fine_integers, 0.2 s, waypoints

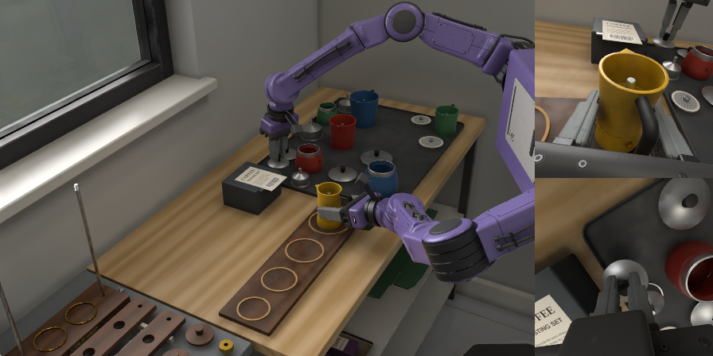R 652 -336 82, 10 -10 -99, -76 -65 -1, 14. L 518 -102 63, 73 -61 -31, -65 -76 0, 54. Camera 592 1180 940, 5 -85 -52, -100 -3 -5
65223,-33632,8161,27958,-12942,2022,1405,51796,-10237,6341,21206,-7781,15426,5389

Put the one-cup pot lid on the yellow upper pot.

63048,-29661,12841,28314,-12059,1976,0,51810,-10239,6323,21197,-7778,15426,4388
